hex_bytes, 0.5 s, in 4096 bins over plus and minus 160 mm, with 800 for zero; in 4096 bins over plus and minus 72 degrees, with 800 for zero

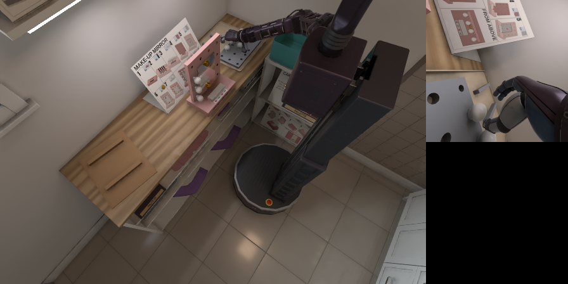R 53 939 1116, -20 85 49, -93 -32 18, 46, tips 13 10 104, 20 68 105, 5 68 105, -8 34 55, -17 33 50. Base. Camera 1817, -3 90 43, 100 4 0

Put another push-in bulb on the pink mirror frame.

8177D58678008008006EC800800800800800800800800800800800800800800800800800800
